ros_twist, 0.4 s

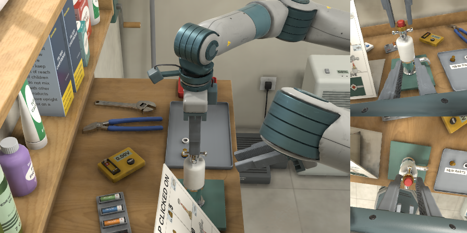R 676 60 1055, 0 0 -100, 15 -99 0, 32. L 569 38 999, 89 14 -43, 15 -99 0, 26. Base. Camera 554 853 1775, 16 -76 -62, -98 -20 -1

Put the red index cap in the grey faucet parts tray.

right_twist: {linear: {x: -0.001, y: 0.001, z: 0.000}, angular: {x: 0.00, y: 0.00, z: 0.00}}
right_gripper: {position: 0.000}
left_twist: {linear: {x: 0.000, y: 0.000, z: 0.000}, angular: {x: 0.00, y: 0.00, z: 0.00}}
left_gripper: {position: 0.026}
cmd_vel: {linear: {x: 0.000, y: 0.000}, angular: {z: 0.000}}
